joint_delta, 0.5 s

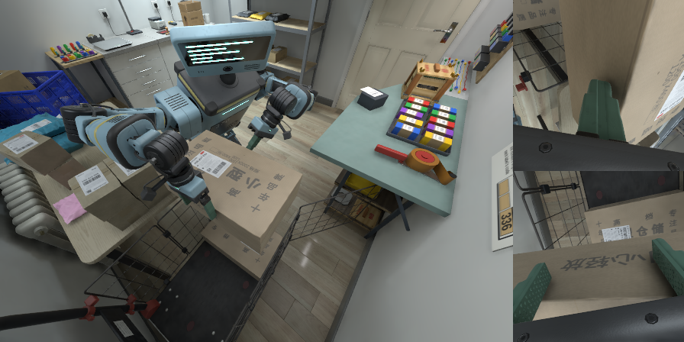R joints 12 120 32 99 112 -81 103, 510 -441 1006, 21 -3 -98, -96 -19 -20, 104. L joints 125 2 -65 83 -74 78 -102, 444 -166 1013, -21 -61 -76, -2 -78 63, 0. Torso joints 293. Base. Camera 821 -502 1490, -45 45 -77, 72 70 -2

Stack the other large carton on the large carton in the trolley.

R424470445600405635582499 L400535421597374384509500 B500500500
